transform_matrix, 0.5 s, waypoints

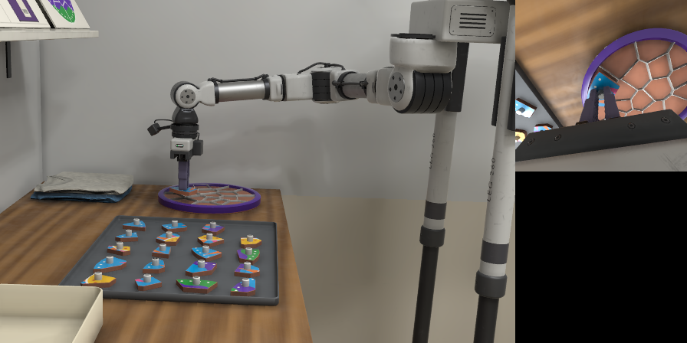R 715 -315 801, 0 1 -100, -21 -98 -1, 12. Base. Camera 730 1363 1184, -12 -97 -20, -99 11 4
matrix: 0.978 -0.208 0.000 0.715 -0.208 -0.978 0.007 -0.315 -0.001 -0.007 -1.000 0.801; gripper: 0.012
base: 0.000 0.000 0.000

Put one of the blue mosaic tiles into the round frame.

matrix: 0.984 -0.178 0.000 0.714 -0.178 -0.984 0.007 -0.315 -0.001 -0.007 -1.000 0.778; gripper: 0.000
